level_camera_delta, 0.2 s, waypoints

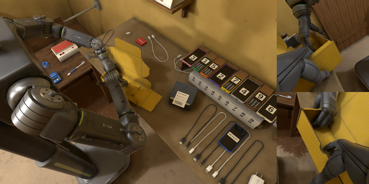R -179 792 521, -8 98 -20, 19 21 96, 81, tips 13 -11 103, 18 89 104, 3 96 104, -11 90 102, -23 88 86. L -251 801 636, -7 97 -22, -66 12 74, 3, tips 13 -32 104, 15 -48 104, 3 -46 104, -10 -45 100, -23 -44 92. Base. Camera 1668, -7 84 54, 100 9 0

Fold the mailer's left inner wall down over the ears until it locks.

R504513502501495501500t500501501i500500500m501489502r500501500l500500500 L500500500500500500497t501470484i502517492m501510495r500500500l500500500 B500500500
